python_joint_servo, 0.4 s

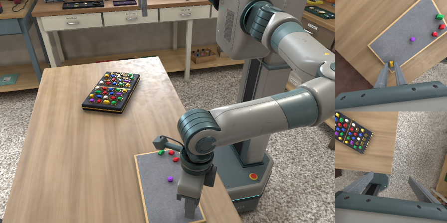R joints 121 52 -94 122 -63 97 -109, 460 -248 259, 0 0 -100, 0 -100 0, 128. L joints 103 85 -108 82 -88 85 -32, 479 709 39, 0 -1 -100, -49 -87 0, 21. Torso joints 663. Base. Camera 616 1064 629, -17 -78 -60, -98 21 0
right.servo_j([2.105, 0.901, -1.643, 2.131, -1.106, 1.686, -1.895])
right.gripper.move(0.128)
left.servo_j([1.805, 1.477, -1.885, 1.439, -1.533, 1.488, -0.557])
left.gripper.move(0.021)
torso.move(0.663)
base.move(0.000, 0.000, 0.000)

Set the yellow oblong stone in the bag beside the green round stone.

left.servo_j([1.804, 1.477, -1.885, 1.448, -1.535, 1.487, -0.548])
